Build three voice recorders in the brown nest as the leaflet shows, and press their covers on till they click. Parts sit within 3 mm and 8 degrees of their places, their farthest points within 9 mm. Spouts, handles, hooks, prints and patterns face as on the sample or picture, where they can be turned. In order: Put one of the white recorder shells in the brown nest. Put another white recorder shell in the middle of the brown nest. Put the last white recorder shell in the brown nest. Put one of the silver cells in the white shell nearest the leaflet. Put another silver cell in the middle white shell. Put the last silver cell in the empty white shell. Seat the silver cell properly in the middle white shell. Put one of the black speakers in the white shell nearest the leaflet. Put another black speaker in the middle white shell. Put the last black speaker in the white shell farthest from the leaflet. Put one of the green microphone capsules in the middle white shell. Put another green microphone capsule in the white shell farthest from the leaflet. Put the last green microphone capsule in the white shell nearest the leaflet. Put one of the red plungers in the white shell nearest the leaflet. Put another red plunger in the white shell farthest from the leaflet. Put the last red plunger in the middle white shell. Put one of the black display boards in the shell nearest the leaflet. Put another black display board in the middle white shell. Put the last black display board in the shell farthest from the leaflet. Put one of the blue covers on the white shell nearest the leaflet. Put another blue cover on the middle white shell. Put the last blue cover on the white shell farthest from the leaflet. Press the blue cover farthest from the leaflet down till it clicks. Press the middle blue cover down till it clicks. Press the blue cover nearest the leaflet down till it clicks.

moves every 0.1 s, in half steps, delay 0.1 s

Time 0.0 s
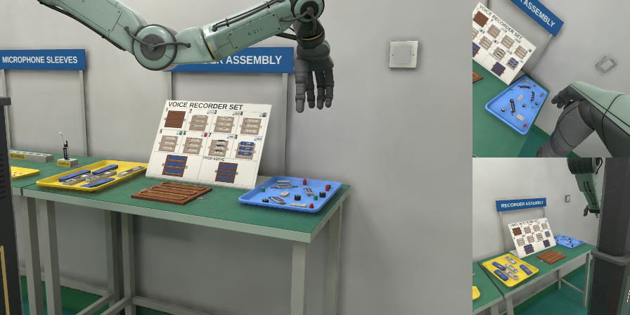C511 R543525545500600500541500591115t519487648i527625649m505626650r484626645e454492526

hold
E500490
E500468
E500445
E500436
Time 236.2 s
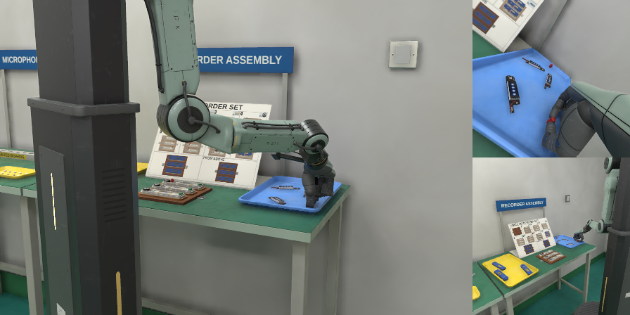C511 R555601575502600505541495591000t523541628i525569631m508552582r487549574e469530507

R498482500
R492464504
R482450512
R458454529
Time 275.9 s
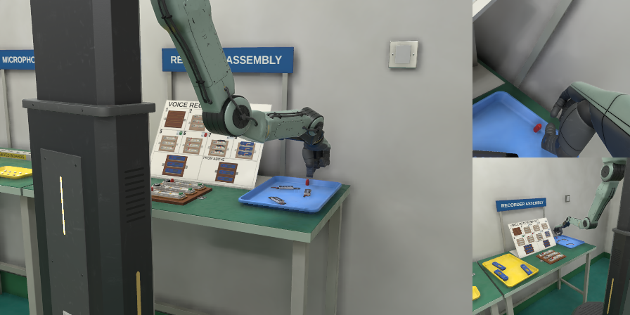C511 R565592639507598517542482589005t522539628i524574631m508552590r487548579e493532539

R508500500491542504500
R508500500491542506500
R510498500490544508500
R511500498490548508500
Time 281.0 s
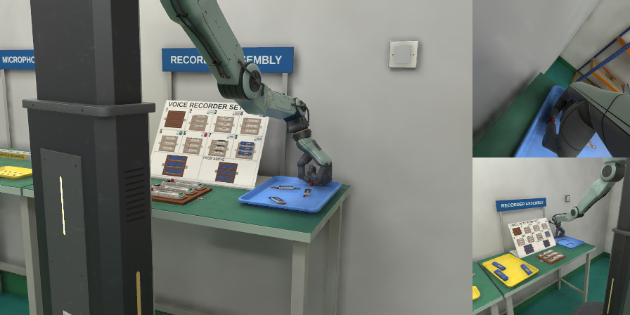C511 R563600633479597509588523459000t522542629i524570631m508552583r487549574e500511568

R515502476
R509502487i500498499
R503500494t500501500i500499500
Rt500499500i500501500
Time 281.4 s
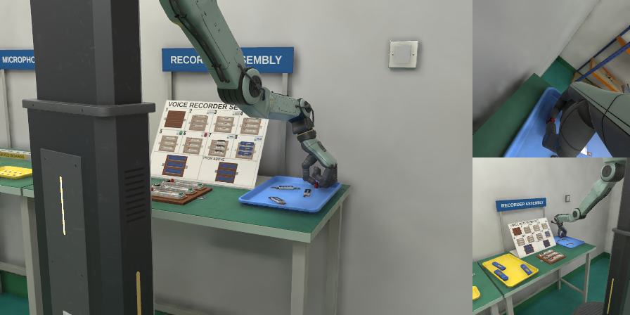C511 R566600628479597509588523459000t522542629i524570631m508552583r487549574e500515564

R500500498
Rt500499500i500501500
Rt500498500i500501500
Rt500497500i499503500
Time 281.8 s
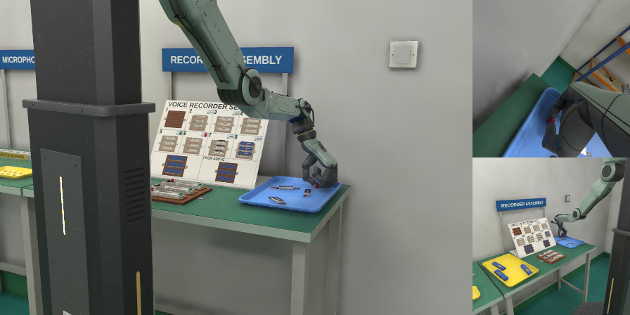C511 R566600628479597509588523459002t522540629i524571631m508552583r487549574e500515564

Rt500497500i499504500
Rm500500503r500499503
Rm500500505r500499504
Rm500500506r500499505
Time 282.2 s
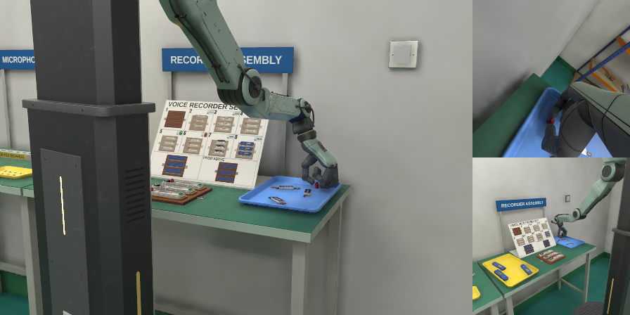C511 R566600628479597509588523459007t522538629i524575631m508552584r487549575e500515564

hold
Rr500500502
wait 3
Rm499500501
R500494500
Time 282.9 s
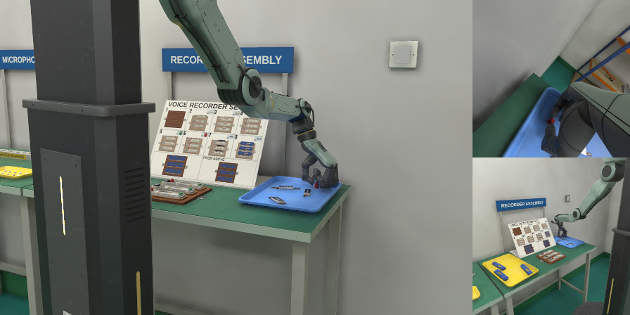C511 R566600628479597509588523459007t522537629i523575631m508552589r487548579e500515564

R500488500
R500484500
R500480500
R500482500500496498500
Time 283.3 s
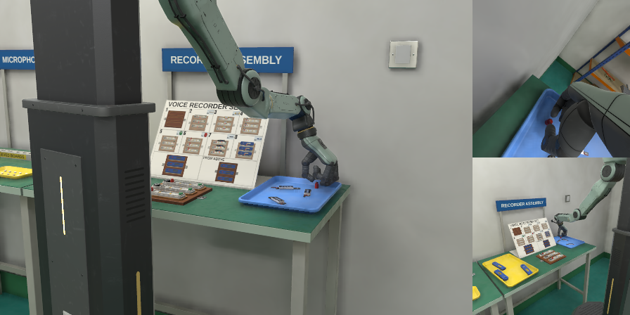C511 R566597628479597509588523459007t522537629i523575631m508552590r487548579e500516563

R500484500499492496500
R498492498496480489500
R499498496495468483500
R497500495496458479500
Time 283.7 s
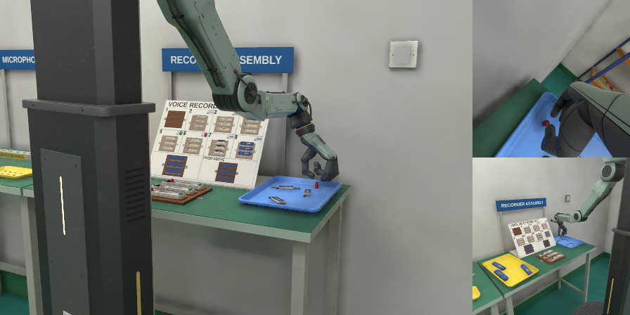C511 R566595628485599505594516469007t522537629i523575631m508552590r487548579e497519561

R497500495496454477500
R499500494498456477500
R499500494500464480500
R499502494500476488500
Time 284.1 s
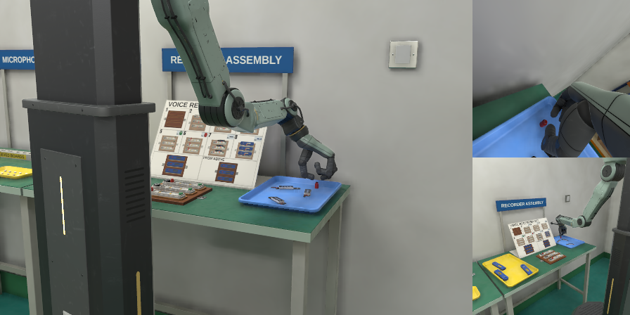C511 R566594626501600500600499502007t522537629i523575631m508552590r487548579e489528551

R498502498501488494500
R500502500
hold
hold
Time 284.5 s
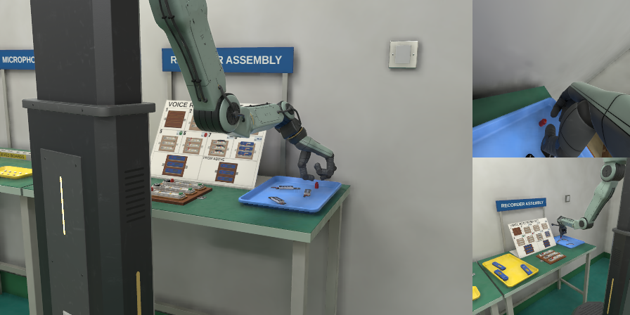C511 R566595626505600500599495510007t522537629i523575631m508552590r487548579e486531547

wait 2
R501506504
R502514509
R504522511500498500500
R502526509
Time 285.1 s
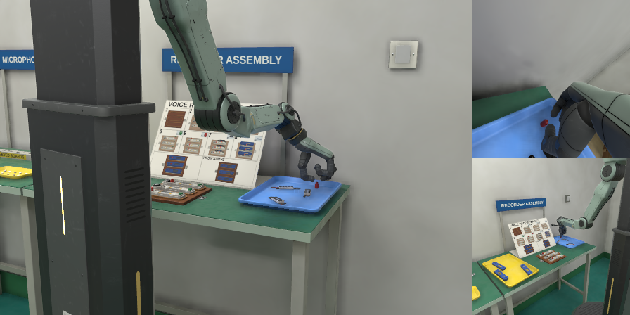C511 R567596627505600501599495510007t522537629i523575631m508552590r487548579e487530548

R502522502
R500512500
hold
hold
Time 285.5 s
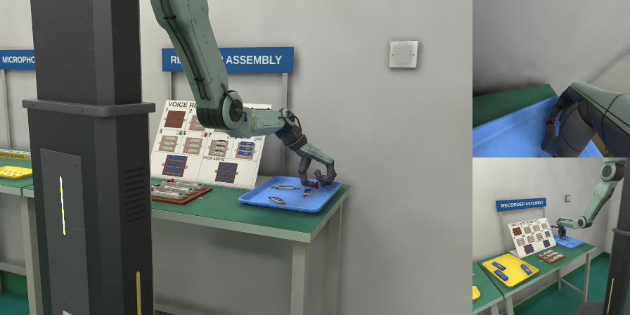C511 R567601628505600501599495511007t522537629i523575631m508552590r487548579e488529549

Rt500501500i500498500
Rt501504500i501494500
hold
R500500500t500504500i501494499
Ri501494499
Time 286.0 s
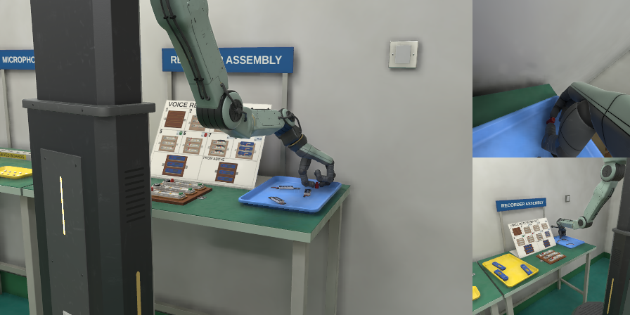C511 R567601628505600501599495511002t522540629i524571631m508552590r487548579e488529549

Rt500499499i500498499m500500499
Rt500501498i500498498m500500497r500500497
Rm501500496r500500496
Rt501504499i501497499m501500496
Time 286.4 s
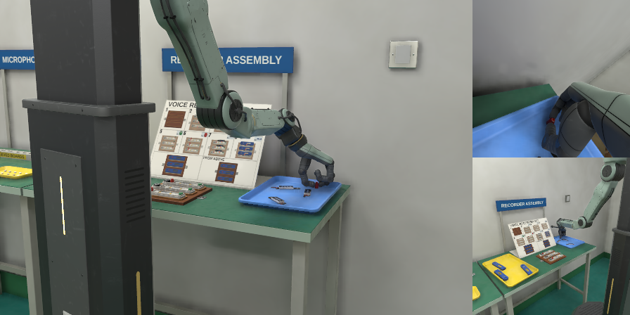C511 R567601628505600501599495511002t522539628i524568631m508552588r487548579e488529549

Rm500500496r500500497
Rm500500496r500500497
Rr500501497
R500492500m500501497
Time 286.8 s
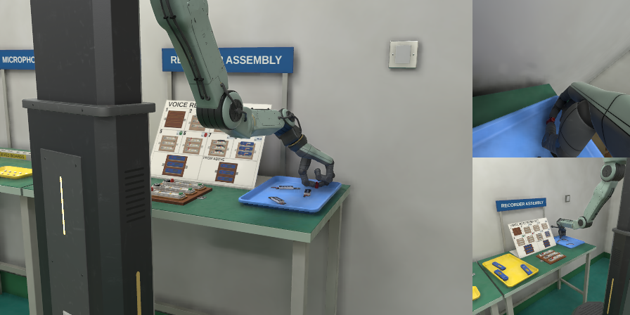C511 R567601628505600501599495511001t522541628i525568631m508552583r487548574e488529549

R498482500
R493464497r500501499
R481450490500498500500
R455454477500492500500
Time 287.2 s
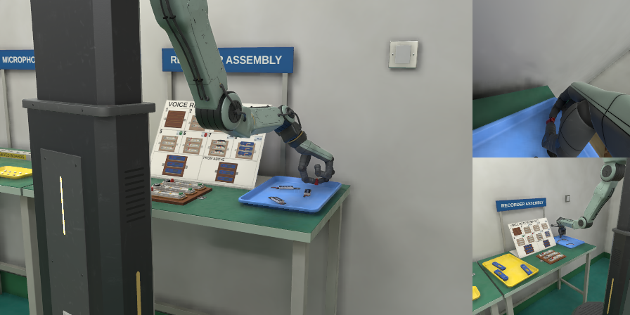C511 R566596628505600501599495511001t522541628i525568631m508553580r487549572e487530548

R429468464500488500500
R407484456500486500500
R393496453498482500500
R387502454498480502500
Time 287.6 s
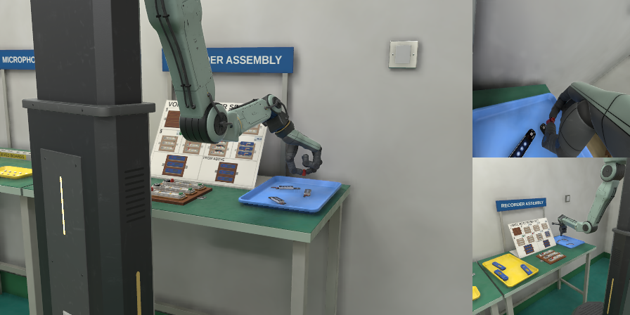C511 R552589621506600502598494518001t522541628i525568631m508553580r487550572e476537536

R384502459500478502500
R380502465500476502500
R379502471500474502500
R378502479500472502500
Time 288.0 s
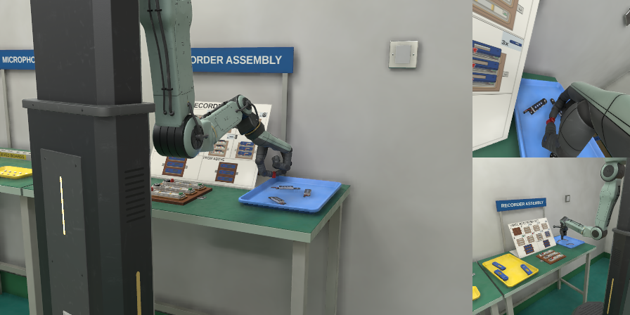C511 R527588612506600502594494534001t522541628i525568631m508553580r487550572e464542517

R376504489500470502500
R376504497500468502500
R377502505499466504500
R378502511499464504500
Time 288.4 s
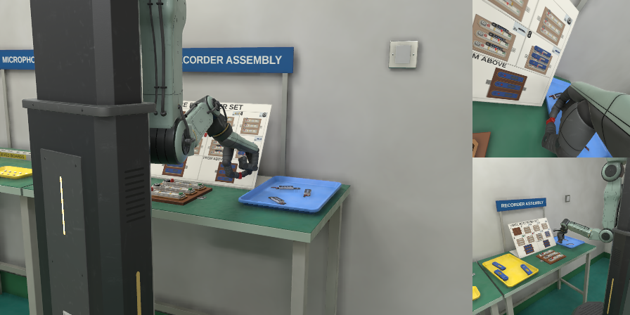C511 R500589609506600503584493554001t522541628i525568631m508553580r487550572e459542502

R377502515500464502500
R376502519500464502500
R377502517499464504500
R377502513499464504500
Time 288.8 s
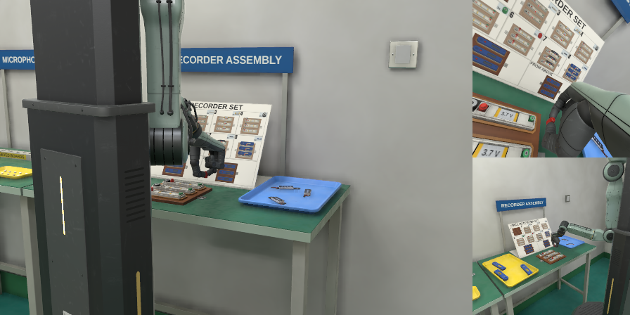C511 R473589612505600504566494575001t522541628i525568631m508553580r487550572e461542499

R380504508500466502500
R398514503500472502500
R421526499499480504500
R452528497499488504500
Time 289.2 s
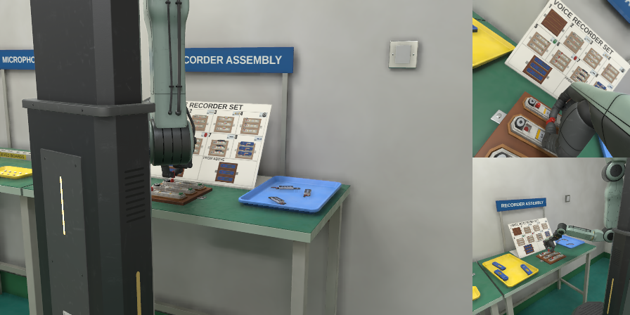C511 R447590614504600505547494588001t522541628i525568631m508553580r487550572e462542501

R478522498500494502500
R494514499
hold
hold
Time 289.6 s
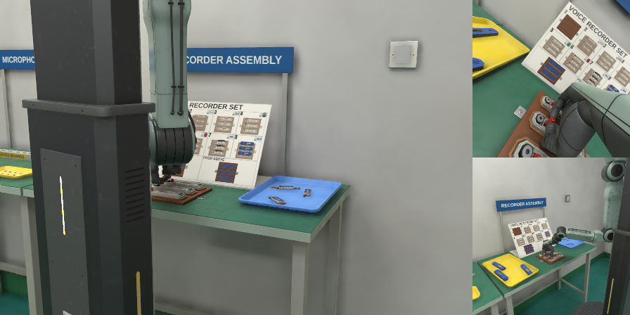C511 R441594614503600505541495591001t522541628i525568631m508553580r487550572e462542501

hold
hold
R498504500
R498508500
R500510500
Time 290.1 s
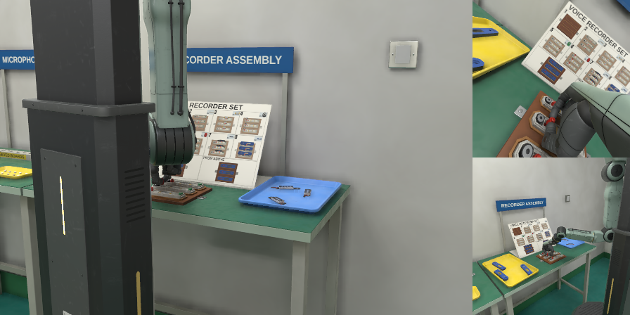C511 R441595614502600505541495591001t522541628i525568631m508553580r487550572e462542501

R500508500
R500504500
hold
hold
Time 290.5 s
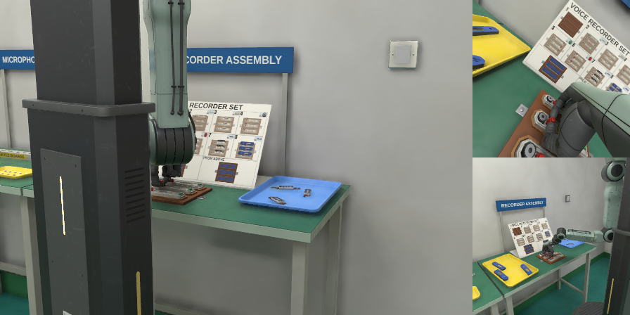C511 R441597613502600505541495591001t522541628i525568631m508553580r487550572e462542501

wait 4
R500502500t501502499i500498499
Rt499500500i500499500
Rt500499500i500501500
Rt500499500
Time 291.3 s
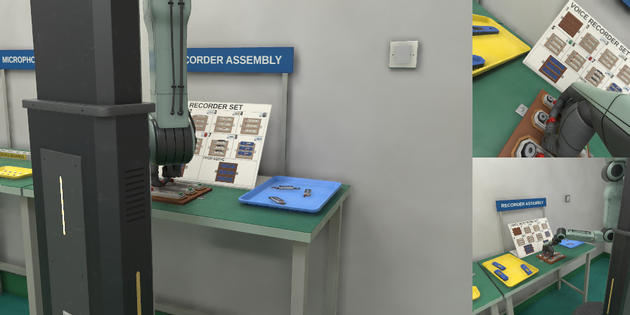C511 R441597613502600505541495591002t522540629i525569631m508553580r487550572e462542501

Rt500499500i500502500
Rt500498500
Rt500496500i499504500
Ri500503500
